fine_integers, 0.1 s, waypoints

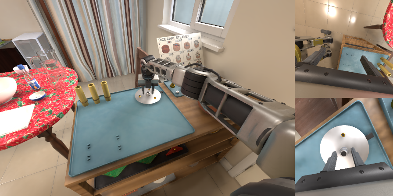R 653 -246 40, 17 -6 -98, -34 -94 0, 44. L 332 241 273, 0 0 -100, 100 -4 0, 110. Base. Head -22 40. Camera 119 -31 480, 71 -28 -65, -37 -93 0
65304,-24589,4027,30529,-5413,2716,4404,33194,24146,27328,-22677,-21701,22,11000,0,0,0,-3757,7036

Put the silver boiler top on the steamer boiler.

65309,-24574,4063,30556,-5409,2605,404,33259,24073,27328,-22787,-21646,-27,11000,1,2,2,-3751,7032
